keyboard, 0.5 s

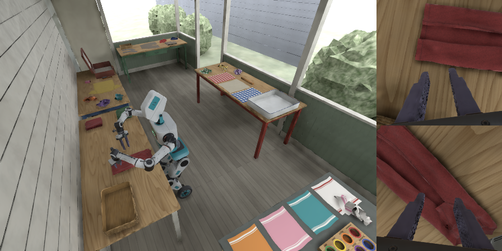R -717 1366 1332, 15 94 -29, 44 20 87, 52. L -725 1349 1082, -25 93 26, 72 -1 70, 35. Base. Camera 1506, -3 64 77, 100 5 0

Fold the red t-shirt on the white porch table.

R> a50 f4 s31 e16 l7 x7 L> a10 f12 w14 e8
